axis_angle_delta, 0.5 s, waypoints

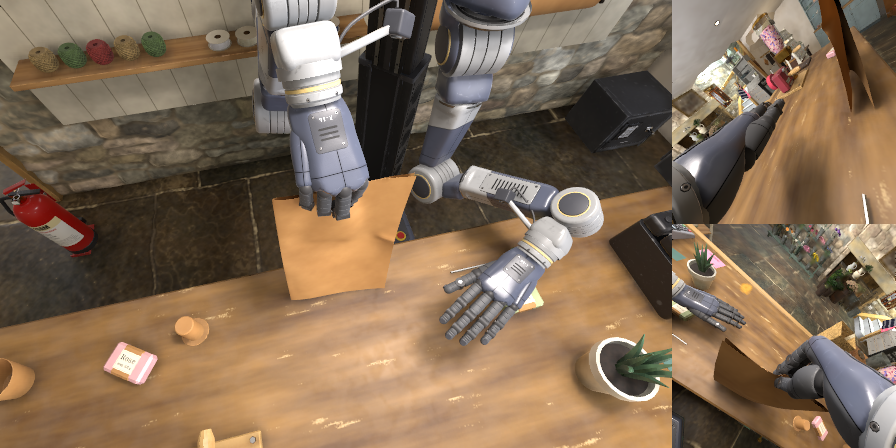R 449 180 1232, -3 -4 -100, 64 76 -5, 0, tips 15 42 125, 24 51 126, 4 50 125, -12 47 122, -28 49 109. L 378 420 979, 35 -11 -93, -89 27 -37, 29, tips 55 -104 74, 27 -144 96, 4 -153 102, -17 -145 98, -39 -120 88. Camera 660 306 1608, -41 -26 -87, -53 85 0

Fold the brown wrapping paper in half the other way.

right position: 0.0 0.0 0.0; thumb: 0.2 2.0 -0.8; index: -0.4 -1.3 -0.6; middle: 0.0 -0.4 -0.2; ring: 0.0 0.0 0.0; little: 0.0 0.0 0.0
left position: 0.0 0.0 0.0; gripper: 2.9; thumb: 0.0 0.0 0.0; index: 0.0 0.0 0.0; middle: 0.1 0.1 0.0; ring: 0.0 0.0 0.0; little: -0.1 -0.2 -0.3
